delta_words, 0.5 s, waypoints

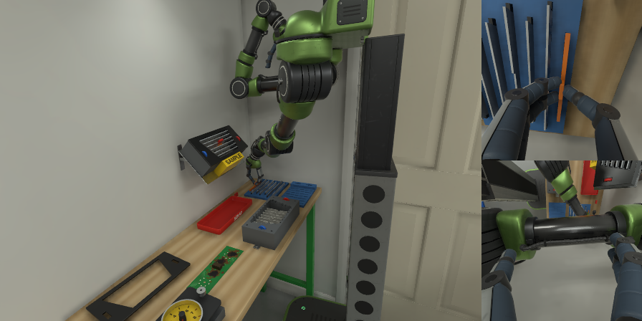R 194 -42 1222, 0 100 0, -92 0 40, 126, tips 0 -75 146, 12 74 147, -12 74 147. L 42 581 1388, 4 100 -3, -86 5 50, 1, tips 0 9 145, 12 -9 147, -12 -9 147. Base. Camera 1471, -2 31 95, 100 7 0

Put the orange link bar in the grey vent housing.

R right 0 L right 17 up 30 near 14 close 1t500486493i500512495m500511496 B500500500
